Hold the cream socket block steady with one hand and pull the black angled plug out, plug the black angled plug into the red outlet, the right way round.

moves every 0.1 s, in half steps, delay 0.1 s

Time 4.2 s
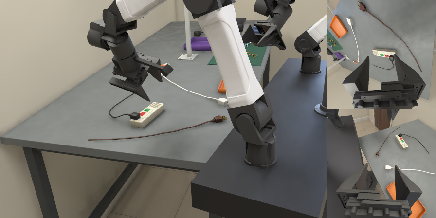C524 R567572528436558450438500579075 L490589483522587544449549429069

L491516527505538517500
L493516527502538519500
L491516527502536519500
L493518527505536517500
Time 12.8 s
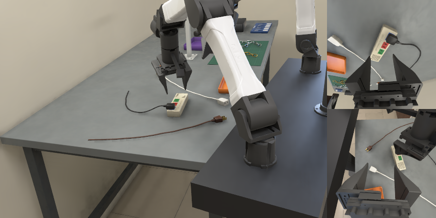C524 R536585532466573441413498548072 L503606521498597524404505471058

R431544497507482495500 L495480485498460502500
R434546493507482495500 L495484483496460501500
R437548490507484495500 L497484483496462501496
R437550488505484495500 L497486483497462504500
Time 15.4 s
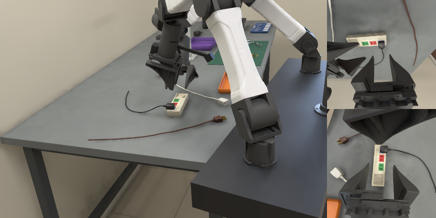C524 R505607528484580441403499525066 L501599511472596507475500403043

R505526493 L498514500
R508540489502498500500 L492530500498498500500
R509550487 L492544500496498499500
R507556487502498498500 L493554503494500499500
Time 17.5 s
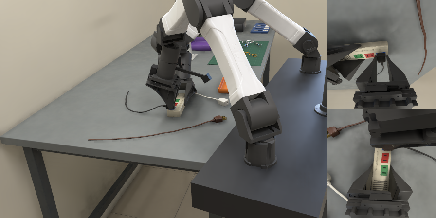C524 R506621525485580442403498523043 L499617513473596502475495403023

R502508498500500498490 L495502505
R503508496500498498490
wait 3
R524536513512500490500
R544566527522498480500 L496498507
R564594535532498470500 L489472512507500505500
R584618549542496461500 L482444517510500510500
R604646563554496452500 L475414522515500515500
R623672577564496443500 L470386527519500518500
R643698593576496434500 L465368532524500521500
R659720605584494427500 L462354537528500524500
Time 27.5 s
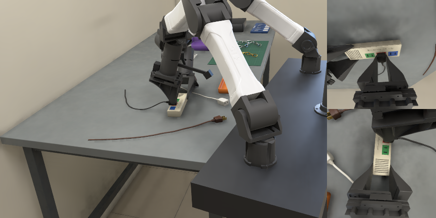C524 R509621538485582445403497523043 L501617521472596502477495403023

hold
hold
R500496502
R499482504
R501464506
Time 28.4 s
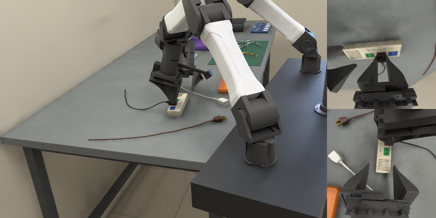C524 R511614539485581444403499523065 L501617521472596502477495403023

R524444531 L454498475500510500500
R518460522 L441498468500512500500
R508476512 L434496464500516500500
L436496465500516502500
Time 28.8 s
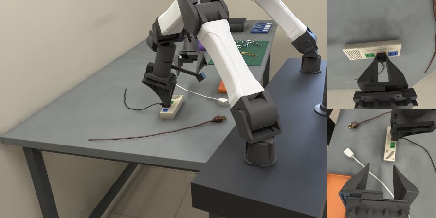C524 R517602546485582444403498523065 L493617517473596504470495405023

L439494468500516502500
R499492504 L443494468500516502500
L447494471500516502500
L452494474500514502500
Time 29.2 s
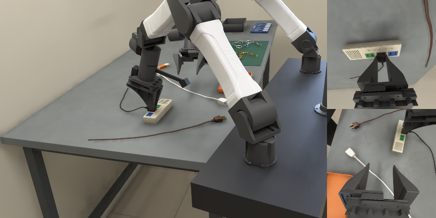C524 R517601547485582444403498523065 L482617511474596507460495409023

L460492478500510502500
L469492484500508502500
L479492492
L486492497501502504500
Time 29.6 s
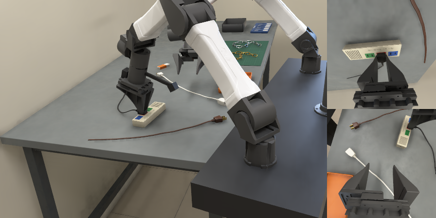C524 R517601546485582444403498523065 L475617507475597508453495412023

hold
hold
L503496507502500502520
L512498511
L509498508
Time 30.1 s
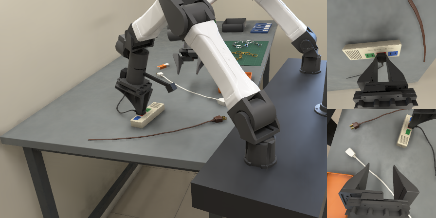C524 R517601547485582444403498523065 L475617507475596508452495413025

L505494505
L501480504
L502462502
L505438495
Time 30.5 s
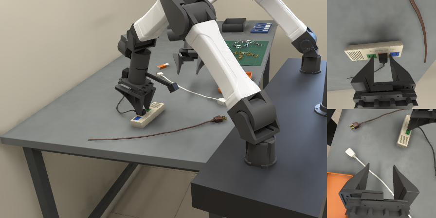C524 R517601547485582444403498523065 L476616507475596508452495412043

L509420485
L515412474
L518420469
L518440469
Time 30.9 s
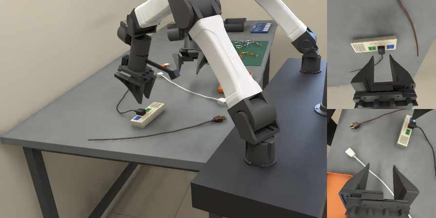C524 R517601547485582444403498523065 L478604504474596509452496412043

L513460474
L508478481
hold
hold
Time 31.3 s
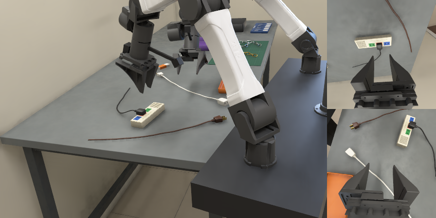C524 R517601546485582444403498523065 L480595500474596510452496412043

hold
hold
hold
hold
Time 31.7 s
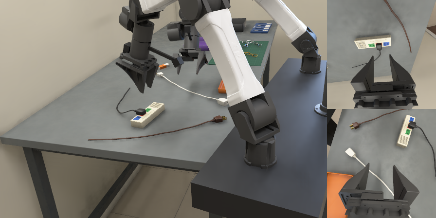C524 R517601546485582444403498523065 L480595500474596509452495412043

hold
hold
hold
hold
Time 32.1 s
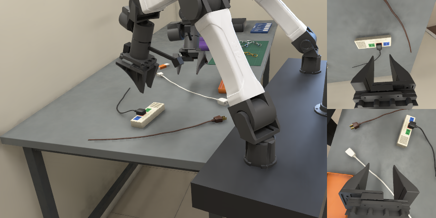C524 R517601546485582444403498523065 L480595500474596509452495412043

done
